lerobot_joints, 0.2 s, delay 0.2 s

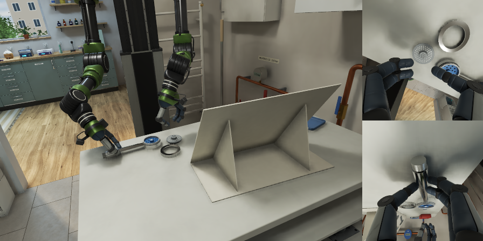R joints 11 6 78 42 -56 156, 541 -186 23, -6 47 -88, -99 -14 0, 15, tips 0 -17 145, 12 17 146, -12 14 145. L joints -17 5 93 25 -69 137, 514 45 77, -2 3 -100, 54 -84 -4, 32, tips 0 25 129, 12 -24 131, -12 -24 131. Torso joints 781. Base. Camera 1327 -82 480, -89 18 -43, 23 97 -8
{"right_j1.pos": 11.2, "right_j2.pos": 5.7, "right_j3.pos": 78.3, "right_j4.pos": 42.0, "right_j5.pos": -56.1, "right_j6.pos": 155.5, "right_grip.pos": 12, "right_thumb_x.pos": 0.0, "right_thumb_y.pos": -17.1, "right_thumb_z.pos": 144.7, "right_index_x.pos": 11.5, "right_index_y.pos": 17.2, "right_index_z.pos": 145.9, "right_middle_x.pos": -11.5, "right_middle_y.pos": 13.7, "right_middle_z.pos": 145.0, "left_j1.pos": -17.1, "left_j2.pos": 5.4, "left_j3.pos": 92.7, "left_j4.pos": 25.2, "left_j5.pos": -69.3, "left_j6.pos": 136.6, "left_grip.pos": 25, "left_thumb_x.pos": 0.0, "left_thumb_y.pos": 24.7, "left_thumb_z.pos": 129.0, "left_index_x.pos": 11.5, "left_index_y.pos": -24.1, "left_index_z.pos": 130.6, "left_middle_x.pos": -11.5, "left_middle_y.pos": -24.1, "left_middle_z.pos": 130.6, "t1.pos": 781.3, "forward.pos": 0.0, "left.pos": 0.0, "turn_left.pos": 0.0}

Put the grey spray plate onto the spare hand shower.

{"right_j1.pos": 11.1, "right_j2.pos": 5.7, "right_j3.pos": 78.2, "right_j4.pos": 41.9, "right_j5.pos": -56.0, "right_j6.pos": 155.5, "right_grip.pos": 1, "right_thumb_x.pos": 0.0, "right_thumb_y.pos": -2.5, "right_thumb_z.pos": 139.2, "right_index_x.pos": 11.5, "right_index_y.pos": 1.1, "right_index_z.pos": 139.4, "right_middle_x.pos": -11.5, "right_middle_y.pos": 4.7, "right_middle_z.pos": 142.0, "left_j1.pos": -17.1, "left_j2.pos": 5.6, "left_j3.pos": 86.8, "left_j4.pos": 26.2, "left_j5.pos": -64.2, "left_j6.pos": 134.0, "left_grip.pos": 25, "left_thumb_x.pos": 0.0, "left_thumb_y.pos": 24.8, "left_thumb_z.pos": 129.0, "left_index_x.pos": 11.5, "left_index_y.pos": -24.3, "left_index_z.pos": 130.5, "left_middle_x.pos": -11.5, "left_middle_y.pos": -24.3, "left_middle_z.pos": 130.0, "t1.pos": 781.2, "forward.pos": 0.0, "left.pos": 0.1, "turn_left.pos": 0.0}
